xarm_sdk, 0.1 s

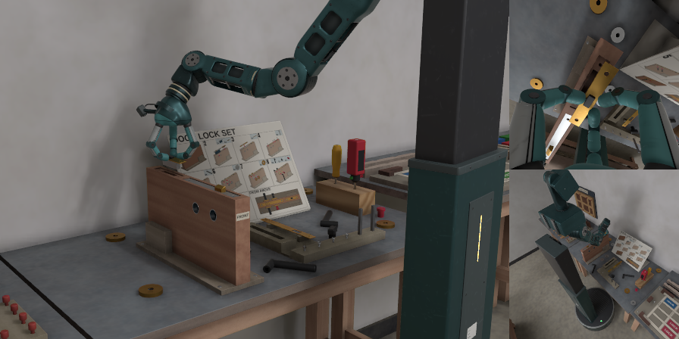R 537 215 239, 1 2 -100, -17 -99 -2, 20, tips 0 -23 137, 13 8 135, -14 8 135. Base. Camera -689 1244 592, 66 -72 -23, -74 -68 0
arm.set_servo_cartesian([536.9, 214.6, 239.2, -178.8, -0.2, -9.6])
arm.set_gripper_position(115)
arm.move_thumb(0.0, -23.0, 136.6)
arm.move_index(13.5, 7.8, 134.8)
arm.move_middle(-14.2, 8.2, 134.9)
base.move(0.0, 0.0, 0.0)

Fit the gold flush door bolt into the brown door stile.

arm.set_servo_cartesian([538.1, 220.5, 232.9, -175.5, -0.3, -10.1])
arm.set_gripper_position(31)
arm.move_thumb(0.0, -19.5, 134.5)
arm.move_index(11.9, 6.6, 133.7)
arm.move_middle(-12.4, 7.9, 133.9)
